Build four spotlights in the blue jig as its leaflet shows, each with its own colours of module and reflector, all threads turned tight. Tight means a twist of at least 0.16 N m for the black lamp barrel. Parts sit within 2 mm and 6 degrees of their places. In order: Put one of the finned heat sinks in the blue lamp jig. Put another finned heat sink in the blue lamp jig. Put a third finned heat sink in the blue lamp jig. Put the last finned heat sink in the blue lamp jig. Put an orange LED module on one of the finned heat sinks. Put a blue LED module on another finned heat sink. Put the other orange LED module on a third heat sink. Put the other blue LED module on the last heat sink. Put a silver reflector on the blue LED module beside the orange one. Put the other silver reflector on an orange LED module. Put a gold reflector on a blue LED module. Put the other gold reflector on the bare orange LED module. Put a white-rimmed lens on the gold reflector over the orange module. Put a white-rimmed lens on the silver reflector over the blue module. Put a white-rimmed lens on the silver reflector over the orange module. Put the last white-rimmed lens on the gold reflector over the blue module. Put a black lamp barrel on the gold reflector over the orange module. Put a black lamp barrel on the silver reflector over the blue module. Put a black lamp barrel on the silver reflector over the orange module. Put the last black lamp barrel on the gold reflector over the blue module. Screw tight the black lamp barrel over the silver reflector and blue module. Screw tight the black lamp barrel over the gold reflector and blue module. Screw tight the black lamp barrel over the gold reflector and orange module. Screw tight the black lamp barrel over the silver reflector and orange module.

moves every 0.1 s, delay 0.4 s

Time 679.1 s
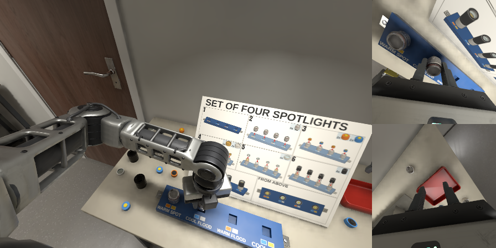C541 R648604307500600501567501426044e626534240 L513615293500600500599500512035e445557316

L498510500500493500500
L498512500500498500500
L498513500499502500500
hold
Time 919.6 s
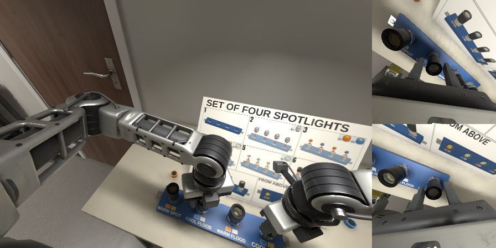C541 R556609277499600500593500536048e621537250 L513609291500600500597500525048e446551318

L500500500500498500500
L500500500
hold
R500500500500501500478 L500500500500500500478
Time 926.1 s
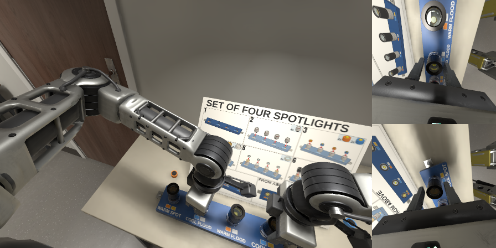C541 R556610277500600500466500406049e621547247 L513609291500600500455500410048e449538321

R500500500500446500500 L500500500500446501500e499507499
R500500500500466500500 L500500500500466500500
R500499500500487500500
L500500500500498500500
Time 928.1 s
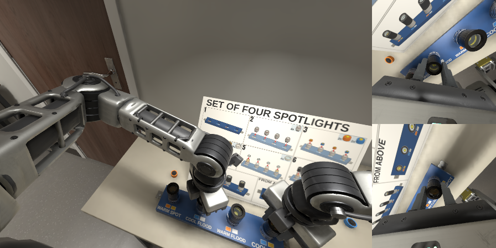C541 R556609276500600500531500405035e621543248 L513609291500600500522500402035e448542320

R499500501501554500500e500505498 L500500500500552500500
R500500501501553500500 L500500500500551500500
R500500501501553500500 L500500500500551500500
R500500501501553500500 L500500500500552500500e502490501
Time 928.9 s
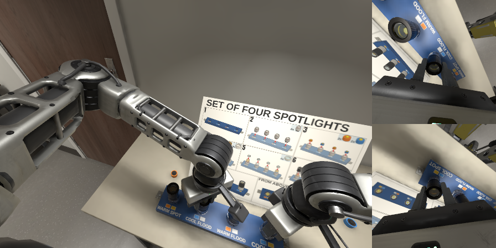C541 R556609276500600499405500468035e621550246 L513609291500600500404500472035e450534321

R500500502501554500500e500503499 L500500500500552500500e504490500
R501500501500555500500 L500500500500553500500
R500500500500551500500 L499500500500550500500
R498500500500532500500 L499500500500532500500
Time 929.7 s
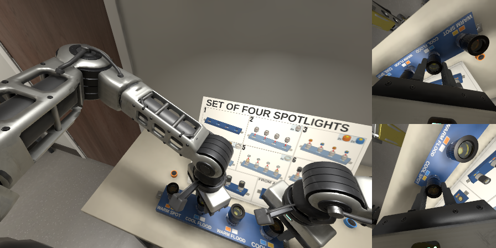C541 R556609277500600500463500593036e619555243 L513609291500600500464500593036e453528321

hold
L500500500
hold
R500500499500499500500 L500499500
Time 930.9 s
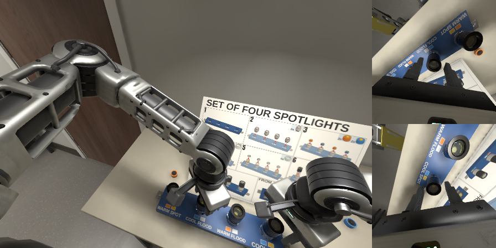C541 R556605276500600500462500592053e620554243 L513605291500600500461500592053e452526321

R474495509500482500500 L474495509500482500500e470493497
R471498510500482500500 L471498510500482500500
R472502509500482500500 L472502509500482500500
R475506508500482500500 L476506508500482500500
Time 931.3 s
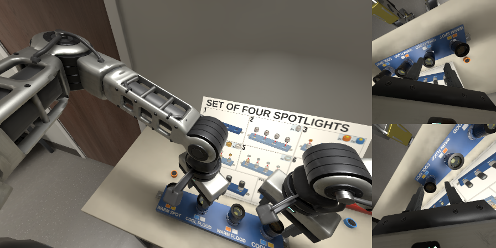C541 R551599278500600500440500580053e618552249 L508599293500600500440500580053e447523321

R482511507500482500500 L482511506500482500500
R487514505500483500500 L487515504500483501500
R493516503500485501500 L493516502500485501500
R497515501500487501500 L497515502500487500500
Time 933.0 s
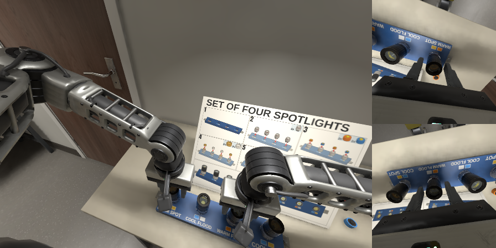C541 R534609284500600500403500526053e604558265 L492609299500600500403500526053e427528318

R500500500500443500500 L500500500500443500500
R500499500500443500500 L500500500500443500500e497506499
R500500500500443500500 L500500500500447501500
R500500500500443500500 L500500500500466501500
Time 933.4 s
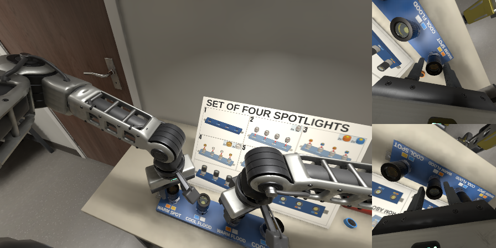C541 R534609284500600500411500454048e604553267 L492609298500600500411500454049e426532318

R500500500500447500500 L500500500500487500500
R500500500500466500500
R500500500500487500500
hold
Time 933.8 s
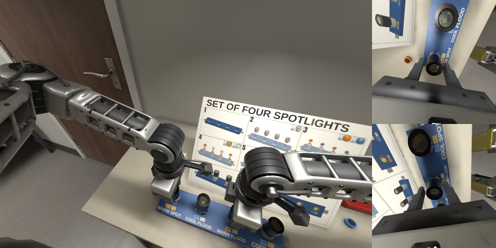C541 R534609284500600500475500403048e605547269 L492609299500600500473500404049e425535318

L500500500500500500478
hold
hold
hold
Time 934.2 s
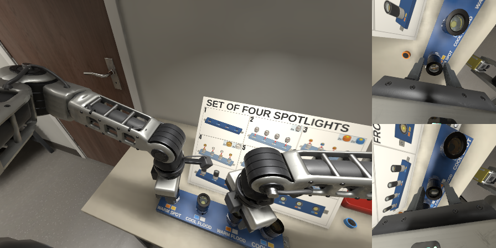C541 R534609284500600500526500403048e604545270 L492609299500600500485500401049e424535317

R500500500500500500478 L500500500500502500500
L500501500500508500500
R500500500500501500500 L500501500500518500500
R500501500500508500500 L500501500500534500500
R500501500500518500500 L500501500500549500500e504490502
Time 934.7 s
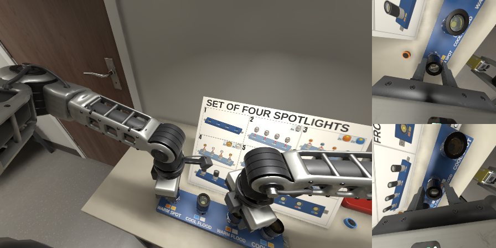C541 R534609284500600500525500403048e604545270 L492609299500600500485500401035e424535317

R500501500500533500500 L500501500500556500500
R500501500500546501500 L500501500500557500500
R500501500500553501500e501508496 L500501500500557500500
R500501500500555500500 L500501500500557500500
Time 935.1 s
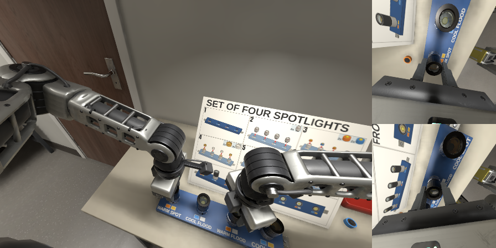C541 R534609284500600500521500402035e604545270 L492609299500600500458500409035e425535318

R499501501499555500500 L500501500500557500500
R500501501500554500500 L500501500500557500500
R500501501500554500500 L500501500500557500500e504491501
R500501501501554500500 L500501500500557500500
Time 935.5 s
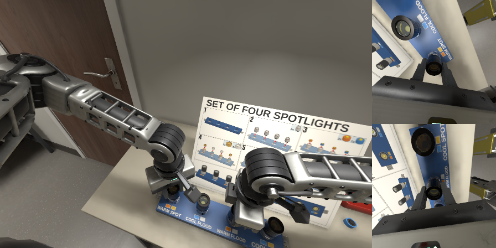C541 R534609284500600500462500408035e605548269 L492609299500600500405500469035e426531318

R500501501501555500500 L500501500500557500500
R500501501501555500500 L500501500500557500500e505490501
R500501501500554500500 L500501500500557500500
R500501501500554500500 L500501500500554500500
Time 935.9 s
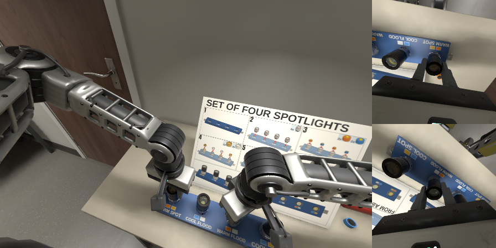C541 R534609284500600499407500463035e604553267 L492609299500600500413500550035e428527319

R500501501501554500500 L500501500500534500500
R500501501501554500500 L500501501500513500513
R501501501500555500500e497512494
R501501501500551500500
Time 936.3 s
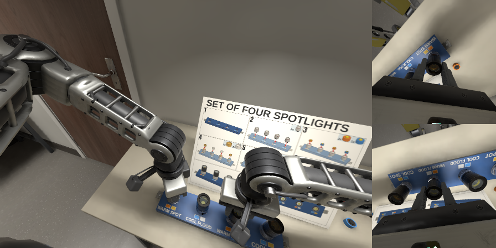C541 R534609284500600499408500540035e604559265 L492609299500600500478500598035e430523319

R501501501500532500500
R501501501501512499513 L500500500500496500500
L500500500500477500500
R500500500500496500500 L500500500500457500500
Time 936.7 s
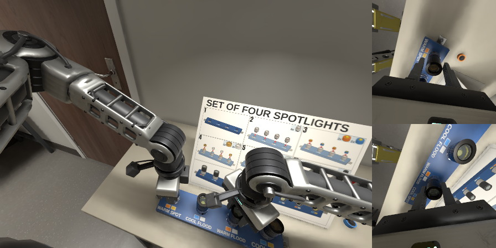C541 R534609284499600500465500593035e602565262 L492609299500600500509500600048e430522319

R499500500500477500500 L500500499500446500500e497505500
R500500500500457500500 L500500500500444500500
R500500500500447500500 L501500500500444500500
R500500500500445500500 L500500500500444500500
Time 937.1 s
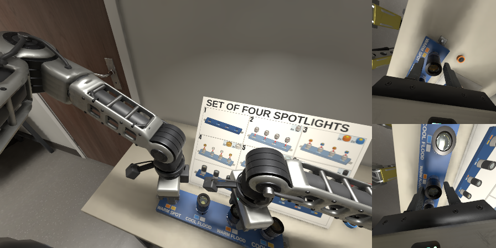C541 R534609284500600500493500600048e602567261 L492609299500600500496500600048e430523319

R500500500500444500500 L500500500500444500500
R500500500500444500500 L500500500500445500500e498507500
R500500500500444500500 L500500500500445501500
R500500500500444500500 L500500500500444500500
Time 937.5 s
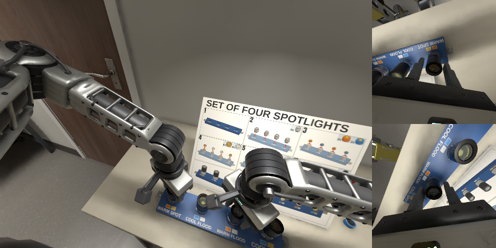C541 R534610284500600500444500583048e603563263 L492609298500600500425500566048e428527319

R500499500500444500500 L500500500500444500500
R500500500500444500500 L500500500500444500500e497507499
R500500500500445500500 L500500501500444500500
R500500500500445500500e501485506 L500500500500444500500
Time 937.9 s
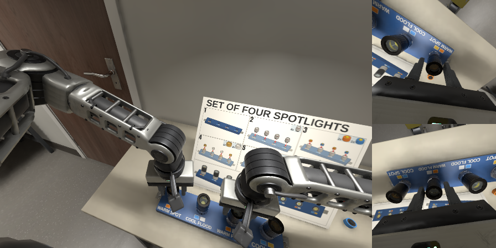C541 R534609284500600500401500516048e604557265 L492609299500600500400500491048e427530318

R500500500500444500500 L500500500500445500500
R500500500500444500500 L500500499500445500500e499506499
R500500500500444500500 L500500500500444500500
R500500500500444500500 L500500500500444500500
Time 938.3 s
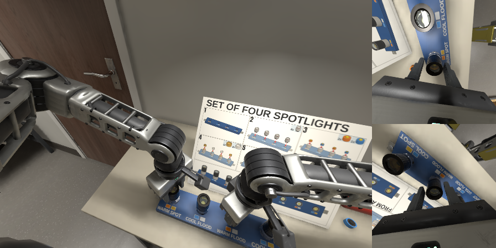C541 R534609284500600500421500439048e604552267 L492609299500600500439500421048e425533318

R499500500499445500500 L500501500500444500500
R500500500499445500500 L500501500499444500500
R500500500500444500500 L500500500499444500500e497507498
R500500500500444500500 L500500500500445500500
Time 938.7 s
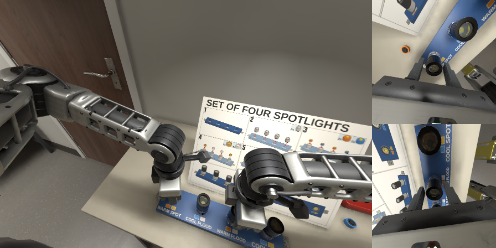C541 R534609284500600500491500400048e605546270 L492609298500600500515500401048e424537317

R500500500500444500500 L500500500500445500500
R500500500500444500500 L500500500500444500500
R500500500500444500500e498487504 L500500500500444500500e499509497
R500499500500445500500 L500500500500444500500
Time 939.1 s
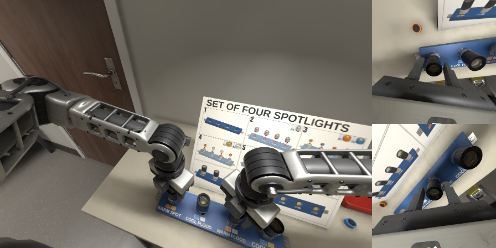C541 R534609284500600500566500425048e604542271 L492609299500600499583500444048e423541316

R500499500500445500500 L500500500500444500500
R500500500500444500500 L500500500500448500500e499506498
R500500500500444500500 L500500500500467500500
R500500500500448500500 L500500500500488500500
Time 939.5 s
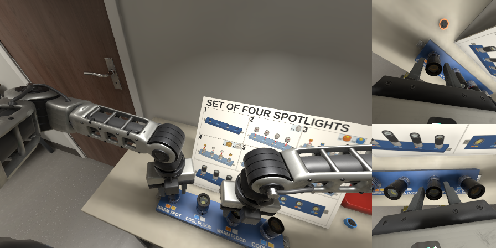C541 R534609284500600500600500498048e603537273 L492609299500600500598500522048e422545315

R500500500500467500500
hold
R500500500500498500500
L500500500500500500478
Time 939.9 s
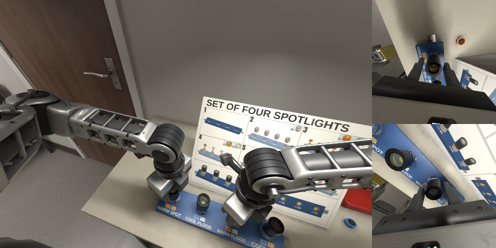C541 R534609284500600500570500571048e603533274 L492609299500600500561500579048e421548314

hold
hold
hold
R500500500500500500478 L500500500500504500500
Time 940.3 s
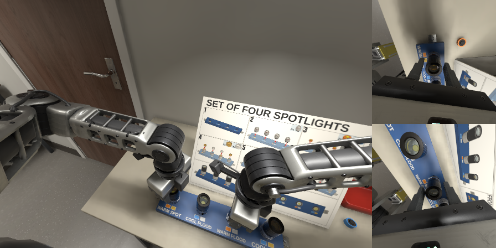C541 R534609284500600500546500589048e602532274 L492609299500600500560500580048e421548314

L500500500500523500500
R500500500500504500500 L500500500500543500500
R500500500500523500500 L500500500500553500500
R500500500500543500500 L500500500500556500500e502488504
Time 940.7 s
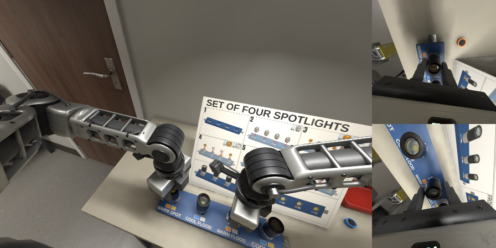C541 R534609284500600500546500589048e602532274 L492609299500600500560500580036e421548314

R500500500500554500500 L500500500500556500500
R500500501500552500500e502507498 L500500500500552500500
R500500501500533500500 L500500500500533500500
R500500501500513501500 L500500500500513500500
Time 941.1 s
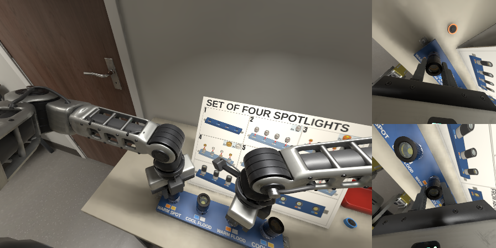C541 R534609284500600500565500576035e602532274 L492609299500600500595500530036e422546315

hold
hold
R500500500500522499500 L500500500500522500500
R500500500500545499500 L500500500500545500500
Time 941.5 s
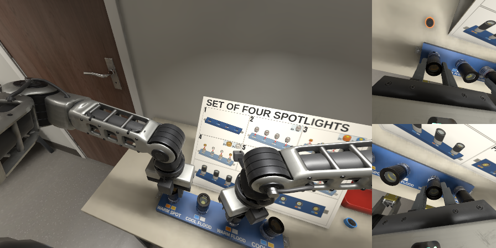C541 R534609284500600500596500527035e603535273 L492609299500600500596500471036e422542316

R500500500500555500500 L500500500500555500500e503489503
R500500500500556500500 L500500500500556500500
R500500500500556500500 L500500500500556500500
R500500500500556500500 L500500500500556500500
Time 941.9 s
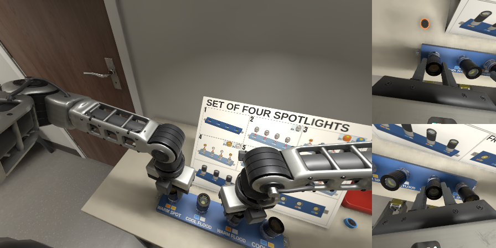C541 R534609284500600500600500505035e603536273 L492609299500600500587500450036e423542316

R500500500501555500500 L500500500500556500500e504490502
R500500500501555500500 L500500500500556500500
R500500500500556501500 L500500500500556500500
R500500501500556501500e501510496 L500500500500555499500
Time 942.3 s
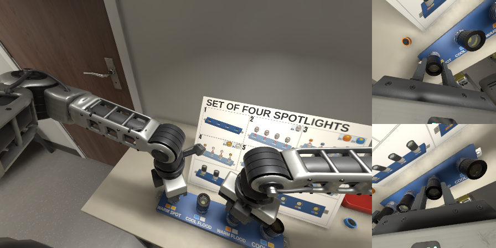C541 R534609284500600499572499431035e604541272 L492609298500600499523499403036e424538317

R500500501500556500500 L500500500500555499500e502488502
R499500501500556500500 L500499500500556500500
R500500501501556500500 L500499500500556500500
R500500501501556500500 L500500500500556500500
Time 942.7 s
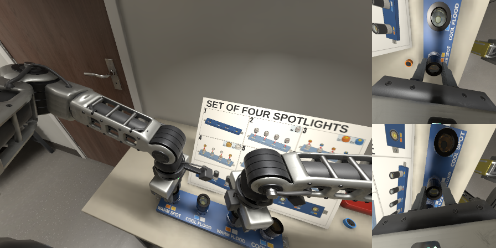C541 R534610284500600500499500400035e605546269 L492610298500600500445499417036e425535318

R500500501500556499500 L500500500500556499500
R500500501500556500500e498509496 L500500500500556500500e504490501
R500500500501556500500 L500500500500556500500
R500500500501556500500 L500499500500556500500
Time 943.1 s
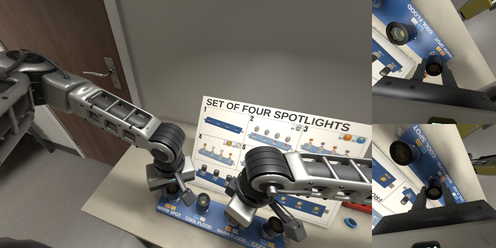C541 R534609284499600500426499432035e605550268 L492608298500600499402500483036e426530318

R500500500500556500500 L500499500500556500500
R500500500499555500500 L500499500500556500500
R500500500499555500500 L500500500500556500500e504490501
R500500500500556500500 L500500500500552500500
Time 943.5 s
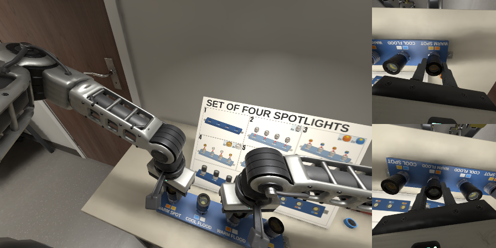C541 R534609284499600500400499508035e604555266 L492609298500600500420500560036e428527319

R500500500500556500500 L500499500500533500500
R499500500500552500500 L500499500500512500513
R499500500500533500500
hold
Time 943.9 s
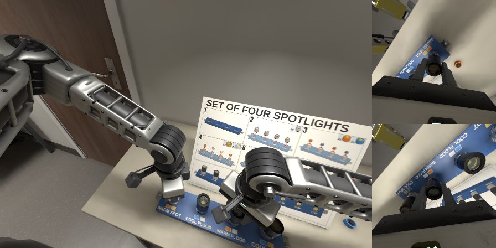C541 R534610284500600500437500578035e603562263 L492610298500600500489500599036e430524319

R500500500500502501500 L500500500499500500500
R500500500500500501513 L500501500499496500500
L500501500500477500500
R499500500501496500500 L500500500500457500500
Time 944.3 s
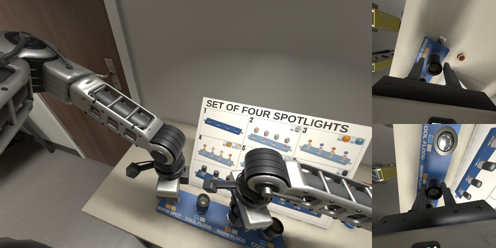C541 R534610284500600500492500600035e601567261 L492609298500600500509500600049e430523319

R500500500501478500500 L500500500500447500500e498507499
R500500500500457500500e505486508 L500500501500445500500
R500500500500446500500 L500500500500444500500
R500499500500444500500 L500500500500444500500
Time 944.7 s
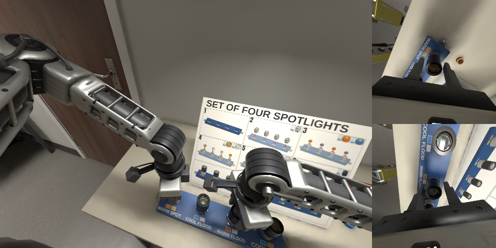C541 R534610284500600500492500600048e602567261 L492610298500600500486500599049e430523319

R500500500500445500500 L500500500500444501500
R500500501500445500500 L500500500500444501500e498507500
R500500500500444500500 L500500500500444500500
R500500500500444500500 L500500500500445500500
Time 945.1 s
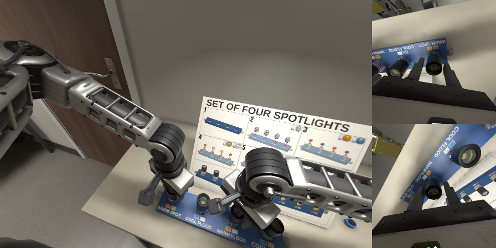C541 R534609284500600500435500576048e603562263 L492609298500600499419501558049e428526319

R500500500500444500500 L500500500500445500500
R500500500500444500500 L500500500500444500500e498505499
R500500500500444500500 L500500500500444500500
R500500500500445500500 L500500500500444501500
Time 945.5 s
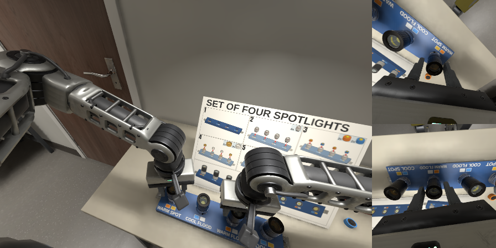C541 R534609284500600500400500505048e604557266 L492609299500600499402500481049e427530318

R500499500500445500500e501486505 L500500500500444501500
R500499500500444501500 L500500500500444500500
R500500500500444500500 L500500500500444500500
R500500500500444500500 L500500500500445500500
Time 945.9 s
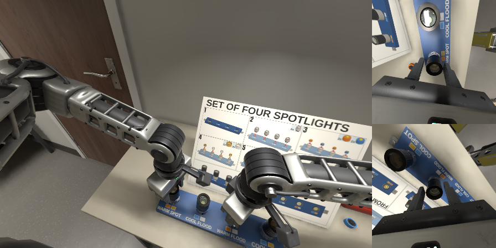C541 R534609284500600500428500431048e604552268 L492609299500600500447500415049e425533318

R500500500500444500500 L500500500500445500500e498507498
R500500500500445500500 L500500500500444500500
R500500500500445500500 L500500500500444500500
R500500500500444500500 L500501500500444500500
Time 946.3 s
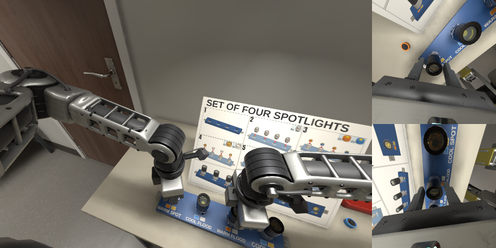C541 R534609284500600500501500400048e605546269 L492609299500600500526500403049e424537317

R500500500500444500500e498487504 L500500500500444500500e498508498
R500500500500444500500 L500500500500444500500
R500500500500444500500 L500500500500445500500
R500500500500445500500 L500500500500445500500e498507498
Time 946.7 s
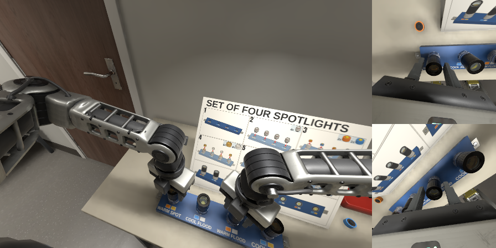C541 R534609284500600500574500432048e604542271 L492609299500600500588500453049e423541316

R500500500500445500500 L500500500500444500500
R500500500500444500500 L500500500500448500500
R500500500500444500500 L500500500500467500500
R500500500500448500500 L500500500
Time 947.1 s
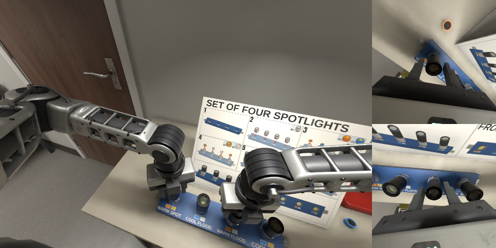C541 R534609284500600500600500508048e604537273 L492609299500600500595500532049e422545315

R500500500500467500500 L500500500500498500500
hold
R500500500500498500500
L500500500500500500478
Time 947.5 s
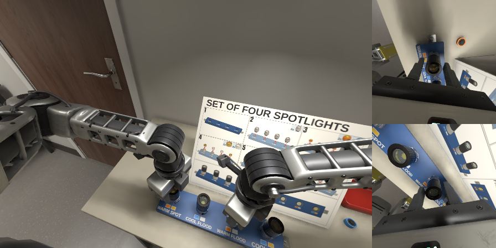C541 R534609284500600500563500578048e603533274 L492609299500600500560500580049e421548314

hold
hold
hold
R500500500500500500478 L500500500500504500500
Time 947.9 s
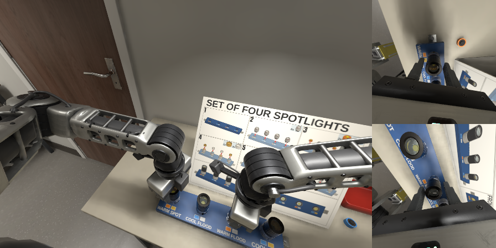C541 R534609284500600500546500589048e602532274 L492609299500600500560500580048e421548314

L500500500500523500500
R500500500500504500500 L500500500500544500500e502491503
R500500500500523500500e500500500 L500500500500554500500
R500500500500543500500 L500500500500555500500
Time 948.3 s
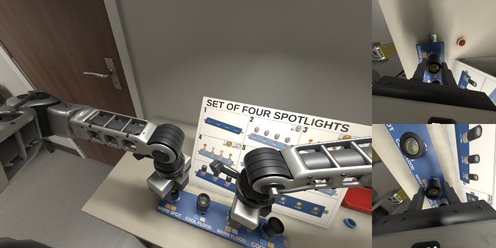C541 R534609284500600500546500589048e602532274 L492609299500600500560500580036e421548314

R500500500500553500500 L500500500500555500500
R500500500500556500500 L500500500500556500500e503490503
R500500500500556500500 L500500500500556500500
R500500501500556500500 L500500500500556500500
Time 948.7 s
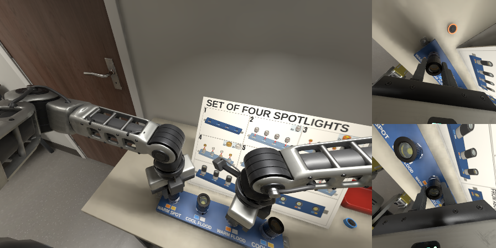C541 R534609284500600500565500576035e602532274 L492609299500600500596500530036e422546315

R500500501500556500500 L500500500500556500500e503489503
R500500501500556500500 L500500500500556500500
R500500500500556501500 L500500500500556500500
R500500501501556501500 L500500500500556500500
